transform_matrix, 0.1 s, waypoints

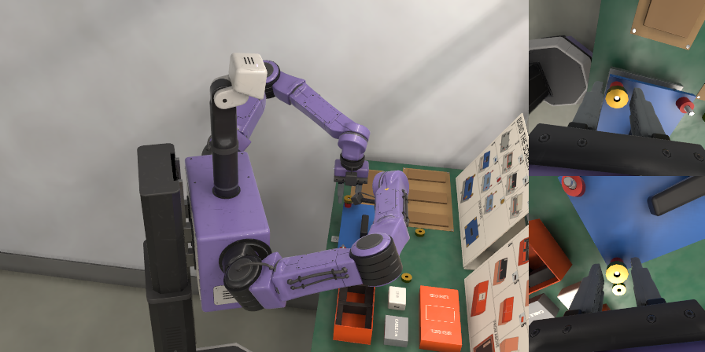R 457 -40 78, 0 1 -100, 56 83 1, 38. L 430 189 76, 0 0 -100, 96 -28 0, 38. Base. Camera -98 -1337 1325, 14 79 -59, 98 -18 0
right matrix: -0.827 0.562 0.001 0.457 0.562 0.827 0.006 -0.040 0.003 0.006 -1.000 0.078; gripper: 0.038
left matrix: 0.280 0.960 0.004 0.430 0.960 -0.280 -0.004 0.189 -0.003 0.005 -1.000 0.076; gripper: 0.038
base: 0.000 0.000 0.000

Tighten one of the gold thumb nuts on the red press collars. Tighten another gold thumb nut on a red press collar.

right matrix: -0.825 0.565 0.001 0.457 0.565 0.825 0.006 -0.040 0.003 0.005 -1.000 0.078
left matrix: 0.283 0.959 0.003 0.429 0.959 -0.283 -0.004 0.189 -0.003 0.004 -1.000 0.077
base: 0.000 0.000 -0.001
